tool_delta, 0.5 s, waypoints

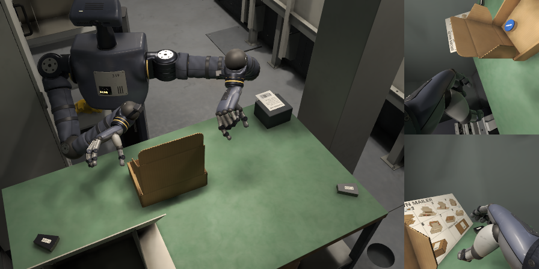R -315 975 829, 13 49 -86, -79 -47 -39, 83, tips 15 -2 124, 21 95 126, 4 96 126, -13 97 122, -27 94 107. L 108 876 881, 45 78 -43, 74 -6 67, 40, tips 15 -9 125, 15 -85 125, 6 -43 75, -10 -40 67, -22 -39 60. Base. Camera 1150, 0 71 70, 100 0 0

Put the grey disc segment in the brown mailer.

R500500500t500500500i500500500m500500500r500500500l499503498 L395615602478491474499t500500500i500500500m500500500r500500500l500500500 B500500500
